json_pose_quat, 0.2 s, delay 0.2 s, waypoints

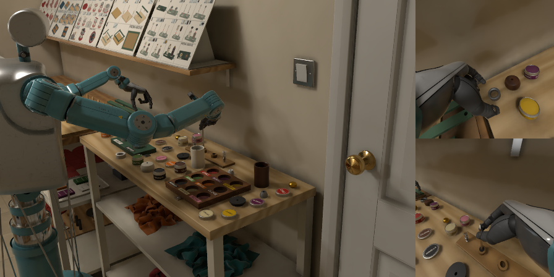R 659 -217 120, -18 62 -77, 96 28 0, 0, tips 15 38 124, 17 55 126, 6 43 72. L 655 326 83, -1 -39 -92, -100 0 1, 42, tips 15 -7 124, 15 -86 125, 6 -43 74. Base. Camera -211 -1596 656, 51 79 -34, 83 -55 -4
{"right": {"position": [0.659, -0.217, 0.120], "rotation": [0.275, -0.563, -0.752, -0.205], "gripper": 0.000, "thumb": [0.015, 0.038, 0.124], "index": [0.017, 0.055, 0.126], "middle": [0.006, 0.043, 0.072]}, "left": {"position": [0.655, 0.326, 0.083], "rotation": [0.144, 0.693, -0.693, 0.139], "gripper": 0.042, "thumb": [0.015, -0.007, 0.124], "index": [0.015, -0.086, 0.125], "middle": [0.006, -0.043, 0.074]}, "base": [0.000, 0.000, 0.000]}

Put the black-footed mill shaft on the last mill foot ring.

{"right": {"position": [0.655, -0.215, 0.145], "rotation": [0.273, -0.564, -0.752, -0.204], "thumb": [0.015, 0.043, 0.123], "index": [0.017, 0.048, 0.124], "middle": [0.006, 0.043, 0.069]}, "left": {"position": [0.655, 0.326, 0.084], "rotation": [0.142, 0.689, -0.697, 0.135], "middle": [0.006, -0.043, 0.075]}}
